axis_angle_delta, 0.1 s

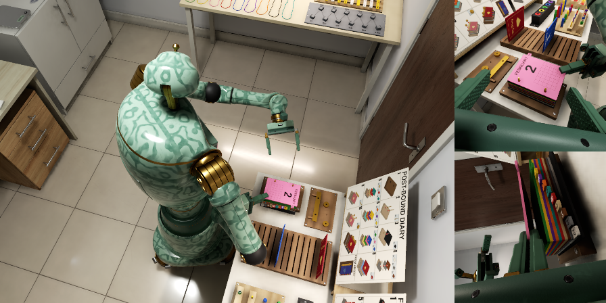R 280 -256 78, 99 -13 -9, -10 -9 -99, 3. L 433 -167 200, -38 -81 -45, -85 49 -18, 110. Base. Camera -187 -711 1521, 27 44 -86, 84 -55 -2

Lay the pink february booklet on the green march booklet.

right position: 0.0 0.0 0.2; rotation: -0.62 0.78 0.00 2.9; gripper: 0.0
left position: 0.0 0.0 0.0
base: 0.0 0.0 0.0
